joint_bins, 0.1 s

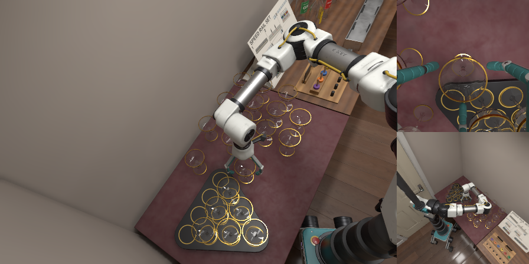R joints 68 65 -86 112 -105 78 141, 410 -262 116, 0 0 -100, 5 100 0, 98, tips 0 -56 200, 48 28 200, -48 28 200. Torso joints 413. Base. Camera 378 147 1069, 21 -51 -83, -98 -7 -20

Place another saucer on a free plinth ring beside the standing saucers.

128 128 128 128 128 128 128 144 128 128 128 128 128 128 128 128 128 128 128 128 128
